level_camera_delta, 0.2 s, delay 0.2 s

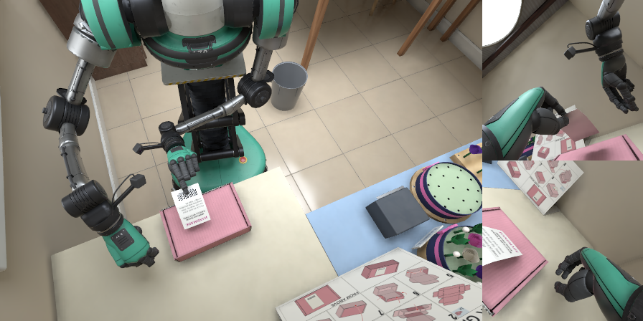R -232 712 91, 0 100 0, 63 0 -78, 11, tips 15 34 124, 24 60 126, 6 60 125, -10 40 66, -21 39 60. L -144 683 238, 34 30 -89, -25 94 23, 0, tips 15 -44 124, 16 -54 125, 6 -46 63, -10 -43 56, -22 -42 51. Base. Camera 1605, 1 90 43, 100 -1 0

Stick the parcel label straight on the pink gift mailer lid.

R500500500t500500501i499499499m500500500r499500499l500500500 L510512475501501500500t502490496i502512496m500500500r500501500l501500500 B500500500
